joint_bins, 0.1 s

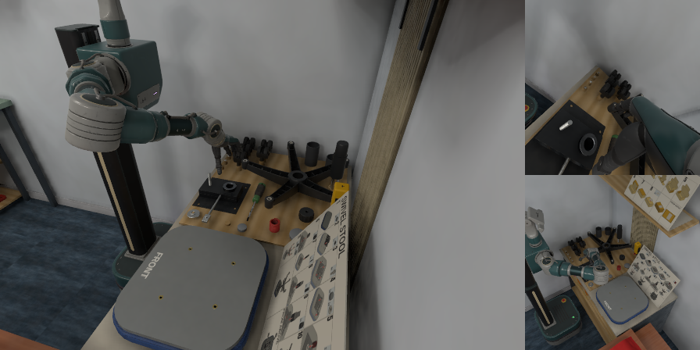R joints 97 50 -118 124 90 -29 -24, 401 -23 874, 12 4 -99, 1 100 5, 96, tips 15 -12 123, 21 106 124, 4 106 125, -13 107 122, -28 104 102. Torso joints 667. Base. Camera 741 -842 1429, -20 80 -57, 97 25 2

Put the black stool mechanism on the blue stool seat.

127 128 127 128 131 125 129 255 128 128 128 128 128 128 128 128 128 128 128 128 128 128 128 128 128 128 128
